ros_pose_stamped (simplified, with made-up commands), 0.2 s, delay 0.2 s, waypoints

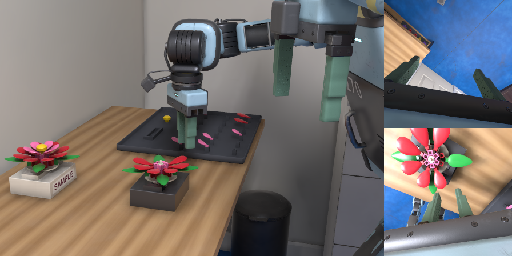R 454 -94 119, -1 0 -100, 40 -92 0, 30. L 321 346 330, 1 0 -100, -25 97 0, 110. Base. Camera 475 902 470, -3 -95 -31, -100 3 2
right_pose: {position: {x: 0.4538, y: -0.0945, z: 0.1187}, orientation: {x: -0.979, y: -0.204, z: 0.005, w: 0.001}}
right_gripper: {position: 0.0301}
left_pose: {position: {x: 0.3211, y: 0.3461, z: 0.3304}, orientation: {x: -0.125, y: 0.992, z: 0.001, w: 0.004}}
left_gripper: {position: 0.1100}
base: {forward: 0.0000, left: 0.0000, turn_left: 0.000}

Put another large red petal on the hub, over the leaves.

right_pose: {position: {x: 0.4199, y: -0.1888, z: 0.1207}, orientation: {x: -0.989, y: 0.147, z: 0.003, w: 0.003}}
right_gripper: {position: 0.0331}
left_pose: {position: {x: 0.3208, y: 0.3451, z: 0.3308}, orientation: {x: -0.125, y: 0.992, z: 0.001, w: 0.004}}
base: {forward: -0.0003, left: 0.0002, turn_left: 0.000}
